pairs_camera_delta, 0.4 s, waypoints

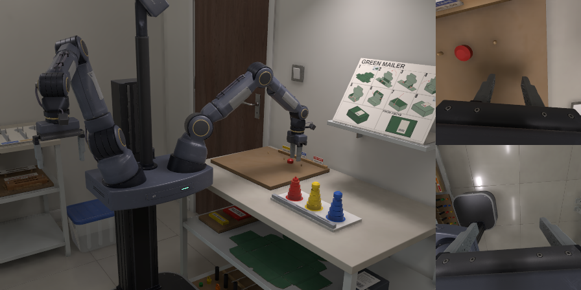R -461 45 1278, -1 95 30, -81 17 -56, 110. L 374 58 2091, -2 96 29, 35 28 -89, 46. Base. Camera 754, 1 -96 -30

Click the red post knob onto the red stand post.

R: position x=+0 y=+0 z=+0 | L: position x=-3 y=-12 z=+103 rotation rx=+0.2 ry=-4.4 rz=-1.7 | base forward=+0 left=+0 turn_left=+0.0
